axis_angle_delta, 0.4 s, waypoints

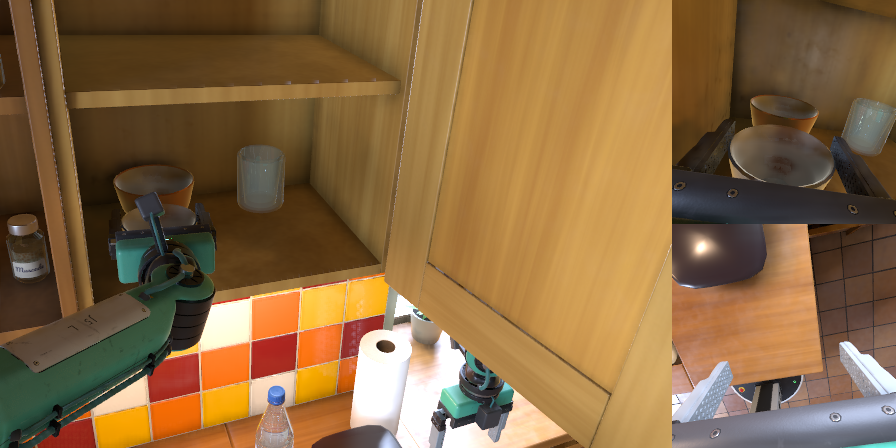R 600 -250 265, 0 0 -100, 0 -100 0, 110. L 796 197 655, 100 -7 1, -7 -100 0, 97. Camera 60 288 1041, 80 -38 -47, -40 -92 8

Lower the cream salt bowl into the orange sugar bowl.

right position: 0.0 -0.1 0.0; rotation: 0.00 -1.00 -0.05 0.1
left position: 4.7 -0.6 6.8; rotation: -0.08 -0.99 0.10 5.0; gripper: 9.2
